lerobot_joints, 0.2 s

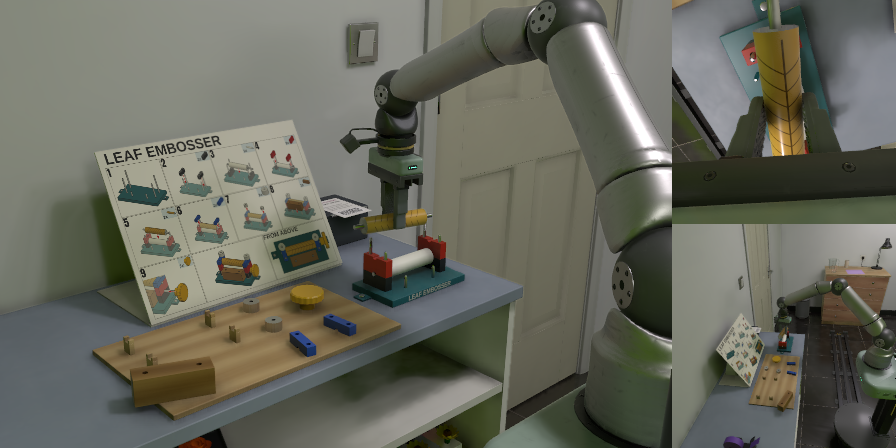R joints 35 47 30 75 -24 64 -78, 634 -190 133, 0 0 -100, 97 -25 0, 29. Torso joints 501. Base. Camera -312 778 576, 71 -63 -32, -66 -75 0
{"j1.pos": 35.2, "j2.pos": 47.4, "j3.pos": 30.0, "j4.pos": 75.0, "j5.pos": -24.1, "j6.pos": 64.0, "j7.pos": -78.4, "grip.pos": 27, "t1.pos": 501.1, "forward.pos": 0.0, "left.pos": 0.0, "turn_left.pos": 0.0}

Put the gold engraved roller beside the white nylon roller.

{"j1.pos": 38.0, "j2.pos": 49.8, "j3.pos": 31.7, "j4.pos": 73.2, "j5.pos": -26.6, "j6.pos": 64.1, "j7.pos": -90.8, "grip.pos": 17, "t1.pos": 501.2, "forward.pos": 0.0, "left.pos": 0.0, "turn_left.pos": 0.0}
